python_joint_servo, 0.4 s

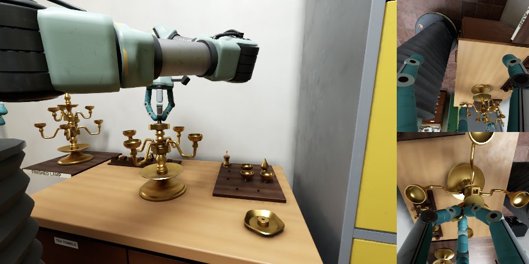R joints 100 74 -78 111 -128 138 53, 387 -405 1141, -3 6 -100, -42 91 6, 9, tips 0 -13 147, 8 5 145, -13 7 146. L joints 89 30 -64 106 -116 125 40, 429 73 1153, -14 -28 -95, 99 4 -15, 142, tips 0 82 147, 71 -41 147, -71 -41 147. Torso joints 431. Base. Camera -234 -348 1198, 94 -28 -18, -29 -96 -2
right.servo_j([1.744, 1.286, -1.364, 1.934, -2.242, 2.414, 0.925])
right.gripper.move(0.009)
right.move_thumb(0.000, -0.013, 0.147)
right.move_index(0.008, 0.005, 0.145)
right.move_middle(-0.013, 0.007, 0.146)
left.servo_j([1.548, 0.529, -1.119, 1.849, -2.028, 2.177, 0.701])
left.gripper.move(0.142)
left.move_thumb(0.000, 0.082, 0.147)
left.move_index(0.071, -0.041, 0.147)
left.move_middle(-0.071, -0.041, 0.147)
torso.move(0.431)
base.move(0.000, 0.000, 0.000)

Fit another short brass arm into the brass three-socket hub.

right.servo_j([1.812, 1.259, -1.384, 1.895, -2.267, 2.489, 0.880])
right.gripper.move(0.021)
right.move_thumb(0.000, -0.020, 0.147)
right.move_index(0.016, 0.009, 0.146)
right.move_middle(-0.017, 0.009, 0.146)
